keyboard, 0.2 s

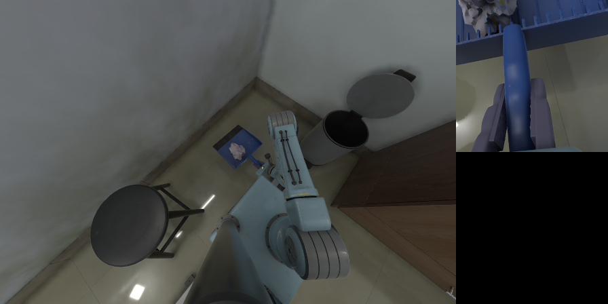R 187 899 282, -58 55 60, 72 0 69, 21. Camera 1096, 0 93 36, 100 0 0

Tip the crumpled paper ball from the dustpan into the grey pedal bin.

> d28 r38 s11 e3 x21
